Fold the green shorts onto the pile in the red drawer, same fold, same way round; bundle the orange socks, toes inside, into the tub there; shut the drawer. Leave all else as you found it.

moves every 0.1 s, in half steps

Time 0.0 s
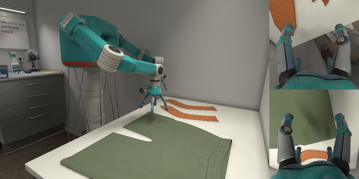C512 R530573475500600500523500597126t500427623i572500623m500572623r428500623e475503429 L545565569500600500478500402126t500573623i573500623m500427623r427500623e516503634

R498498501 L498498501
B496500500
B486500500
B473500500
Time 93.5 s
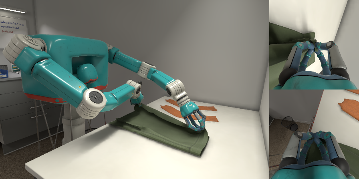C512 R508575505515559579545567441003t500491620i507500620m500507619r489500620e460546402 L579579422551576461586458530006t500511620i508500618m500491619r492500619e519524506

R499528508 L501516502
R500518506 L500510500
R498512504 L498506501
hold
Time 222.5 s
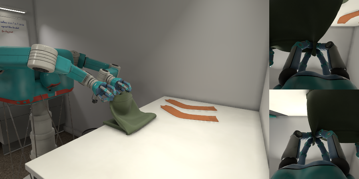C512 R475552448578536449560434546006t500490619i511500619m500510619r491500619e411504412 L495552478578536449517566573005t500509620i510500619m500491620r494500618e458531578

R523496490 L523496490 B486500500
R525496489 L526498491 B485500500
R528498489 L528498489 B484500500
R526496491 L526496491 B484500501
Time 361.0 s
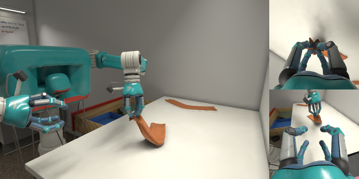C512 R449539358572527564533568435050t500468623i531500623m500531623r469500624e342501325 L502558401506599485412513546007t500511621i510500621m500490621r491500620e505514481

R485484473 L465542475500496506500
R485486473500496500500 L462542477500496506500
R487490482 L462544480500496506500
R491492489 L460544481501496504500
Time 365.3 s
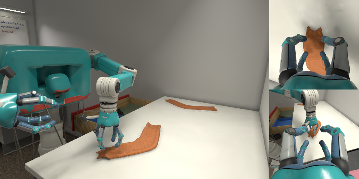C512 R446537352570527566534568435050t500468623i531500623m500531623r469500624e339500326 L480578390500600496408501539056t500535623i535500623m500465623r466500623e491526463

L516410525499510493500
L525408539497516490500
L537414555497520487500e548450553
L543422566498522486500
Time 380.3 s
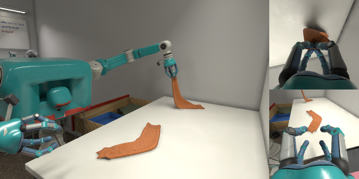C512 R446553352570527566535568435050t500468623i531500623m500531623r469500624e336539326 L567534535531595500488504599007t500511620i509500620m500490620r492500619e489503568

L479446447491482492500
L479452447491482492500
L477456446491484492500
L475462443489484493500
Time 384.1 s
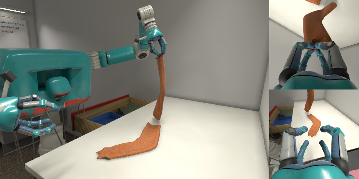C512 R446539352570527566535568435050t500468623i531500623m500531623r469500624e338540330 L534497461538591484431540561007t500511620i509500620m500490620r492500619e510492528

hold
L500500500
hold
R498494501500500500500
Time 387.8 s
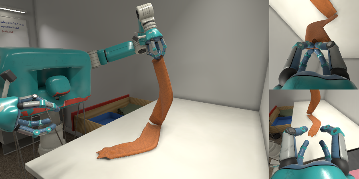C512 R446539352570527566535568435050t500468623i531500623m500531623r469500624e339541331 L529501443532593483412536532007t500511620i509500620m500490620r492500619e510484517

L474524467500500506500e502504477
L472530464500500506500
L472530461500500506500
L470534462500498506500
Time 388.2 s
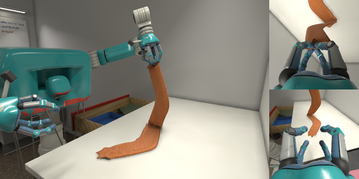C512 R446539352570527566535568435050t500468623i531500623m500531623r469500624e339541331 L524508435528594483411532532007t500511620i509500620m500490620r492500619e510486511

L470534462500500506500
L470536465501500507500
L469536466501500507500
L467538468499500508500
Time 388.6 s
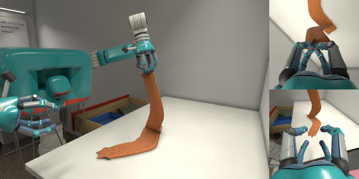C512 R446539352570527566535568435050t500468623i531500623m500531623r469500624e339541331 L517517427523596483409527532007t500511620i509500620m500490620r492500619e511489504

L468538469499502508500
L468538469501502507500
L468538469501500504500
L468538469501500504500
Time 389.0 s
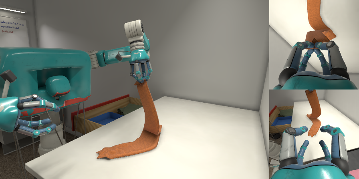C512 R446539352570527566535568435050t500468623i531500623m500531623r469500624e339541331 L510526420518597484408523532007t500511620i509500620m500490620r492500619e510494498

L470540471500500506500
L471540472500500506500
L474534475501500504500
L477528480501500504500
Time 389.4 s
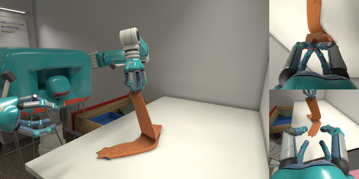C512 R446539352570527566535568435050t500468623i531500623m500531623r469500624e339541331 L504535414515598485407519533007t500511620i509500620m500490620r492500619e510499491

L484520487
L489512493
hold
L497498500
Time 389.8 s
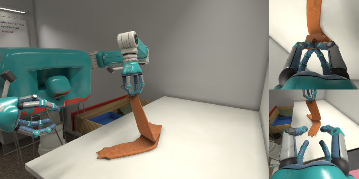C512 R446539352570527566535568435050t500468623i531500623m500531623r469500624e339541331 L503537412514598485407518533007t500511620i509500620m500490620r492500619e509501489

hold
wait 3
L496502498501500502500
L493508492
L488516486500500503500
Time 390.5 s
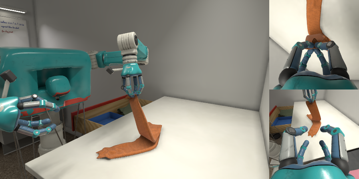C512 R446539352570527566535568435050t500468623i531500623m500531623r469500624e339541331 L502539411513598485407517533007t500511620i509500620m500490620r492500619e509501488

L484524482500500503500
L479534479501502504500
L478540474501502504500e491518474
L477542473500500506500e491518474
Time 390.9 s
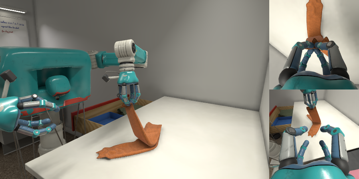C512 R446539352570527566535568435050t500468623i531500623m500531623r469500624e339541331 L498547406510599486407514533007t500511620i509500620m500490620r492500619e507505484

L475542474500500506500i484500490
L475544474500500506500
L477542473500500506500
L475544474501500504500
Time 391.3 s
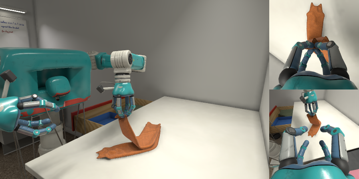C512 R446539352570527566535568435050t500468623i531500623m500531623r469500624e339542331 L492557400505599486406510533007t500511620i509500620m500490620r492500619e505510478

L476544475503500503500
L476544475503500503500
L476546478504500505500
L476546478504502505500
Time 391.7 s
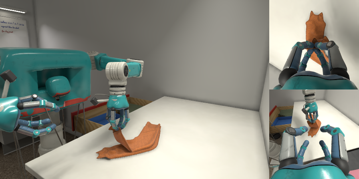C512 R446539352570528566535568435050t500468623i531500623m500531623r469500624e339542331 L487568394502599489406506534007t500511620i509500620m500490620r492500619e501516472

L476546478504502505500
L476546481503500503500
L476544481504500502500
L479540484506500500500
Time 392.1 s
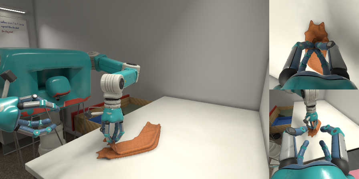C512 R446539352570528566535568435050t500468623i531500623m500531623r469500624e339542331 L482578390500600492406503534007t500511620i509500620m500490620r492500619e496522466

L481532487506500500500
L488522492
L493514495503500500500
L496504498
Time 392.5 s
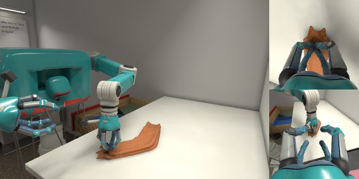C512 R446539352570527566535568435050t500468623i531500623m500531623r469500624e339542331 L480584388500600496406501534007t500511620i509500620m500490620r492500619e492525462

L497498500
hold
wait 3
L497504500502500499500
L496510498504498499500
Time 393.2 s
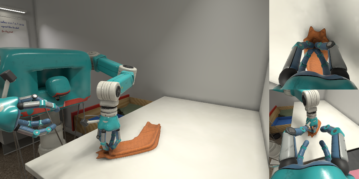C512 R446539352570527566535568435050t500468623i531500623m500531623r469500624e339542331 L480584388500600496406501534007t500511620i509500620m500490620r492500619e491525461

L496508498
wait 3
Lr513500492
Lt500499499i494500496m500506496r504500497
Lt500514503i513500502m500487502r486500503
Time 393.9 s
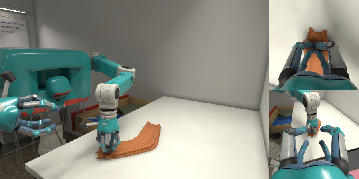C512 R446539352570527566535568435050t500468623i531500623m500531623r469500624e339542331 L480585388500600497406501534008t500511620i509500620m500490620r492500619e490526460

Lt500524503i526500503m500475503r473500504
Lt500524503i528500503m500472503r470500504
Lt500515501i519500502m500480502r480500502
Li509500500m500491500
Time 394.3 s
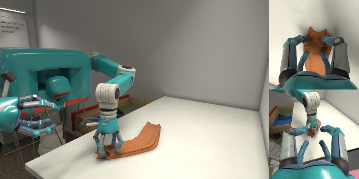C512 R446539352570527566535568435050t500468623i531500623m500531623r469500624e339542331 L480585388500600497406501534056t500536623i534500623m500466623r466500623e490526460

Lt500501500m500497500
Li501500500r499500500
hold
hold
L498484501501500502500t500505500i505500500m500495500r495500500
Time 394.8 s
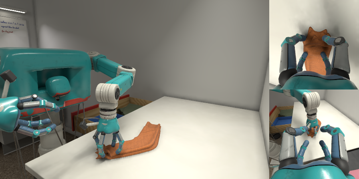C512 R446539352570527566535568435050t500468623i531500623m500531623r469500624e339542331 L480585388500600498406501534060t500537623i537500623m500463623r463500623e490526460

L496470501503502500500
L489466499504502499500e495474491
L483470499i502500500
L489480499
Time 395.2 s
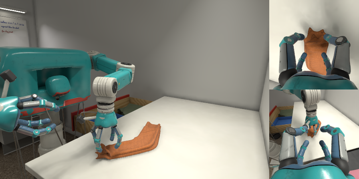C512 R446539352570527566535568435050t500468623i531500623m500531623r469500624e339541331 L478579388500600500406500534069t500542623i541500623m500459623r459500623e489521459

L496492501
hold
hold
L494506502502500499500t500496500i496500500m500504500r504500500
L490516503503500497500i495500499r505500499
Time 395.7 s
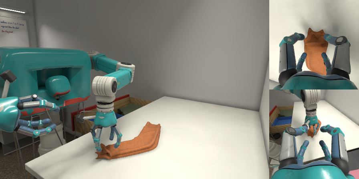C512 R446539352570527566535568435050t500468623i531500623m500531623r469500624e339541331 L477579388500600500406500534069t500541623i541500623m500459623r459500623e489521459

L487526503503500495500t500491498i487500497m500513498r513500497
L485532505503498492500t500498500i497500500m500503500r503500500
L485528505502498493500t500492498i490500498m500511498r511500498
L490520503502500496500t500502501i504500501m500496501r496500501
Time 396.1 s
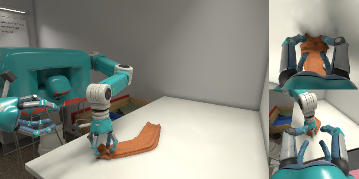C512 R446539352570527566535568435050t500468623i531500623m500531623r469500624e339541331 L475586388505600503406504534054t500535623i533500622m500467622r467500622e487524457

L494510502m500496501r496500501
L497502503502500499500
L498498501i503500501
hold
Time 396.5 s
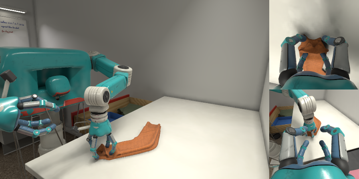C512 R446539352570527566535568435050t500468623i531500623m500531623r469500624e339541331 L474588389506600504406504534059t500537623i536500623m500464623r464500623e486525457

hold
Lm500498500
L498500501
L498502501
L500504500t500499500i499500500m500499500r501500500
Lt500497500i497500500m500503500r503500500
Lt500492498i489500498m500511498r511500498
